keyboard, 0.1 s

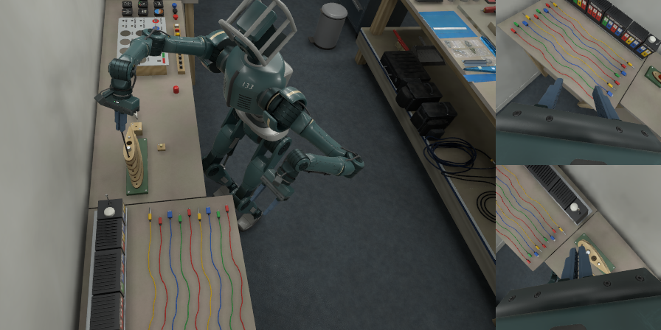R -337 961 808, -12 94 -32, -94 0 34, 4. L 158 1075 595, -51 74 -43, -64 0 77, 57. Base. Camera 1357, 9 81 58, 99 -11 0

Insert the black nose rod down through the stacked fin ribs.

R> f14 x4
